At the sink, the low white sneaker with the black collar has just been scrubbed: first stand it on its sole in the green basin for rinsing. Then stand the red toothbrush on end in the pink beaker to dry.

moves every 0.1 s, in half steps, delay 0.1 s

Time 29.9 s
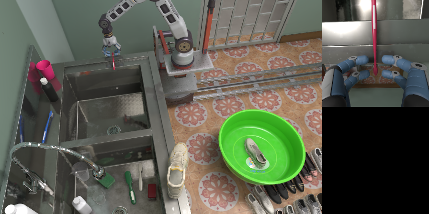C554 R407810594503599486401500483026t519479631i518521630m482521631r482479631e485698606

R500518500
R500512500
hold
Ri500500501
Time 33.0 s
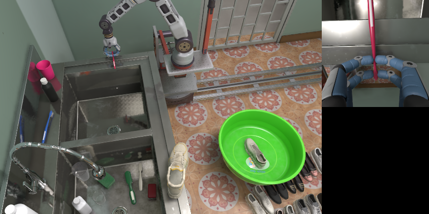C554 R407809594501599488402499482002t519490630i518508630m482512630r482489630e486697606

R496418498507492508500
R488416492509490511500
R477414486512486514500
R464420473516482518500
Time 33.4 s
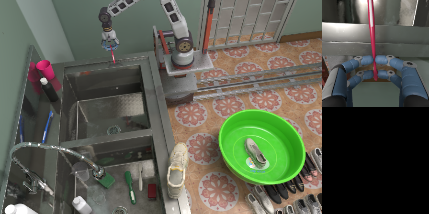C554 R406794594496600492403494477002t519490630i518508630m482512630r482489630e494693605

R451432468518480521500
R442446460520478523500
R435458458520476523500
R430464455518476524500
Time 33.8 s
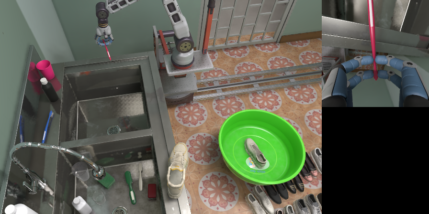C554 R395778587481598504410484460002t519490630i518508630m482512630r482489630e496693601

R428466456519476526500
R430464455519478526500
R430464455521478524500
R430466455521476524500
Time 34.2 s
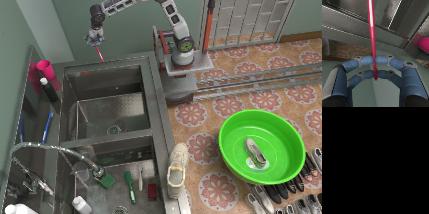C554 R380771578464592513421476444002t519490630i518508630m482512630r482489630e491695595

R430466455521476524500
R431466457519476526500
R431466457519476526500
R429466458519476526500
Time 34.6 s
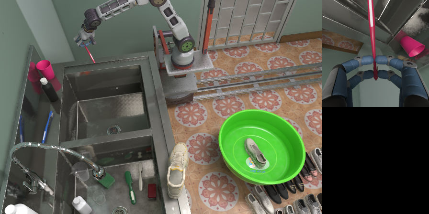C554 R367764571449584518433474430002t519490630i518508630m482512630r482489630e487698592

R430466455519476526500
R429466458519476526500
R431466457521476524500
R429466458521476524500
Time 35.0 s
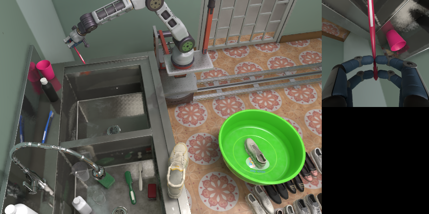C554 R353757562433571519450474417002t519490630i518508630m482512630r482489630e482702587

R428466456519476526500
R429464458519476526500
R428466456519476526500
R424470460519476526500
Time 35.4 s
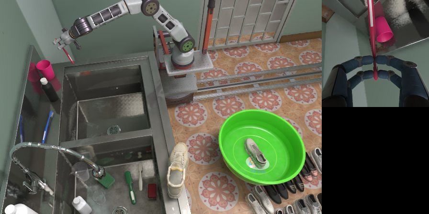C554 R338750554419557516468480407002t519490630i518508630m482512630r482489630e475707582

R413474464519476526500
R404482472519478526500
R394490478518478524500
R393498486515480521500
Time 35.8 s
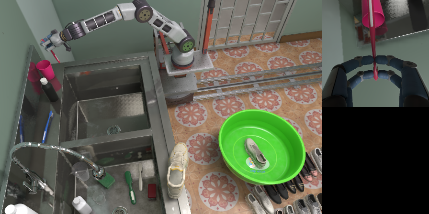C554 R321744546409541509486490402002t519490630i518508630m482512630r482489630e465716578

R400504497512484516500
R419506501509490513500
R442506503508492509500
R466504500
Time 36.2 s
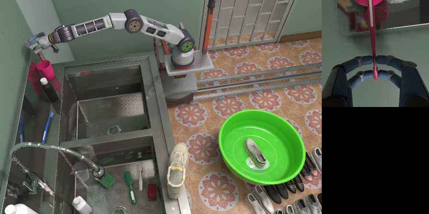C554 R302744544405530502498498400002t519490630i518508630m482512630r482489630e450732577

hold
hold
R500498500500500503500
hold
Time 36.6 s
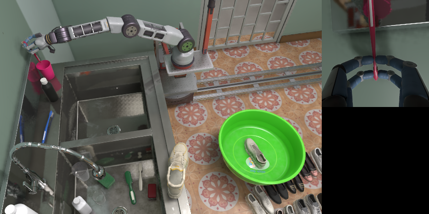C554 R298744544404528500500500400002t519490630i518508630m482512630r482489630e446738576

hold
R503514500500500497500
R507530499502500496500
R514548498502500493500
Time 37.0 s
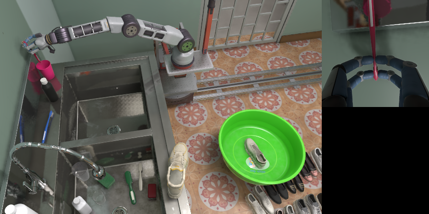C554 R298745544404527500500500400002t519490630i518508630m482512630r482489630e446738576

R519560497503500492500
R518568500503500492500
R514572498503500495500
R508574501502500496500
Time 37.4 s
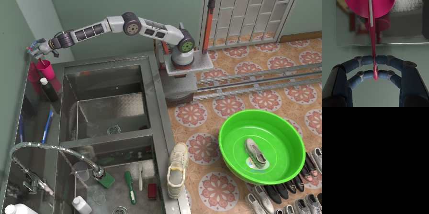C554 R301756544405532501500502400002t519490630i518508630m482512630r482489630e449734576

R504572499
R501560502
R501548502
R501534502
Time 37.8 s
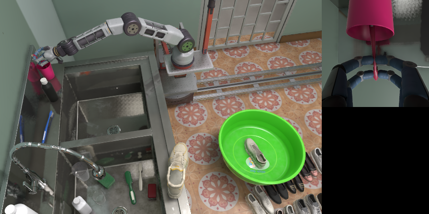C554 R302770544406533501500503400002t519490630i518508630m482512630r482489630e448735576

R500526500
R500512500
hold
hold
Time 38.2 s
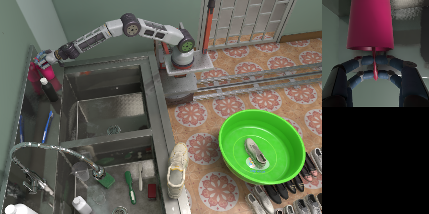C554 R302775544406533501500503400002t519490630i518508630m482512630r482489630e448736576

hold
Rt500503498i500495497m500496498r500505497
Rt500501500i500499500m500499500r500501500
Rt500499500i500501500m500501500r500499500
hold
Rt500498500i500501500m500501500r500499500
Ri500501500r500499500
Rt500495500i500506500m500505500r500495500
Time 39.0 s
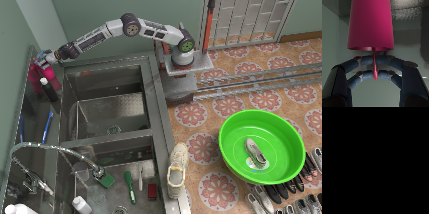C554 R302775544406533501500503400005t519488630i518509630m482513630r482487631e448736576

Rt500492500i500511500m500508500r500492500
Rt500492500i500511500m500508500r500492500
Rm500505500r500495500
Rm500502500
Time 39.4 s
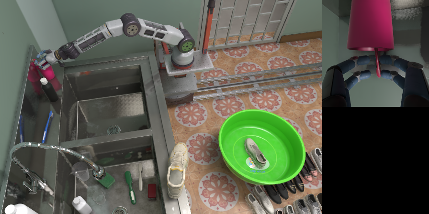C554 R302775544406533501500503400024t519480630i518519630m482521630r482479631e448736576

Rt500499501
hold
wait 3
R511494498t500497500i500504500m500503500r500497500
R524488500t500494500i500507500m500507500r500493500
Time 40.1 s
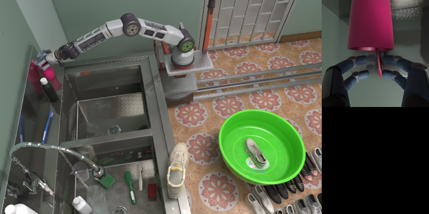C554 R302775544406533501500503400028t519478631i518522630m482522630r482478631e448735576

R541478499t500490501i500510500m500510500r500491500
R551476501t500490505i500511505m500511505r500489505
R565464499t500491507i500510508m500510508r500490508
R575460501
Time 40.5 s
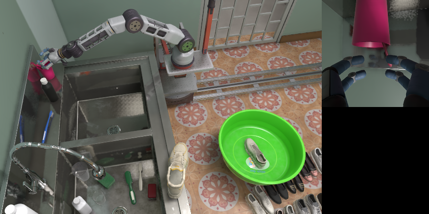C554 R310771544406533501500503400051t519466634i518533633m482533634r482467634e456725577

R584452499
R588448498
R582450501
R571458500
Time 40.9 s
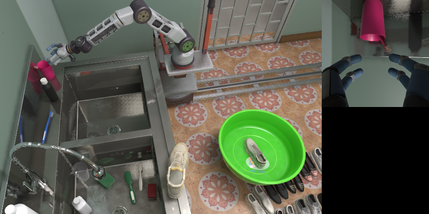C554 R325763544406533501500503400059t519463638i518538638m482538638r482462639e467714579

R551472501t500499500
R534480500
R516490500
R507496499
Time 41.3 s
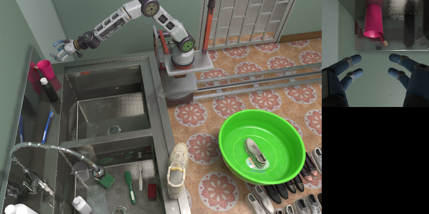C554 R336756544406533501500503400060t519462638i518538638m482538639r482462639e477706581

hold
R500500500
hold
hold
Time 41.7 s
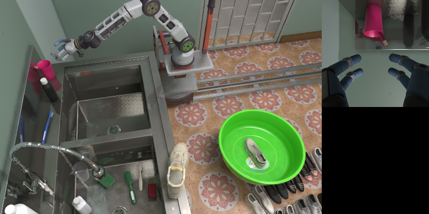C554 R337755544406533501500503400060t519462638i518538638m482538639r482462639e477706582

hold
hold
hold
hold
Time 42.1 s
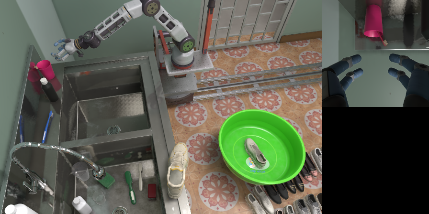C554 R337755544406533501500503400060t519462638i518538638m482538639r482462639e477706582

done
